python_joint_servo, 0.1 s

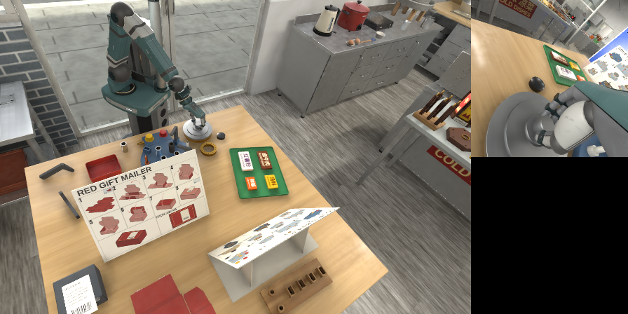R joints -84 12 122 8 1, 100 504 58, 0 2 -100, 12 99 2, 19, tips 15 29 124, 23 64 125, 5 62 125. Torso joints 475. Base. Camera 980 984 1007, -63 -17 -76, -41 90 13
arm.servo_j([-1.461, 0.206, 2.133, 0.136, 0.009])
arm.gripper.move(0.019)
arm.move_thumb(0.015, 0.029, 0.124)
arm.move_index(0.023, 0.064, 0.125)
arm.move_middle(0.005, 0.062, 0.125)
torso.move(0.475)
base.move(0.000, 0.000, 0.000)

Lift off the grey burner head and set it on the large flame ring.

arm.servo_j([-1.463, 0.206, 2.137, 0.130, 0.011])
arm.gripper.move(0.004)
arm.move_thumb(0.017, 0.057, 0.113)
arm.move_index(0.021, 0.048, 0.119)
arm.move_middle(0.006, 0.048, 0.118)
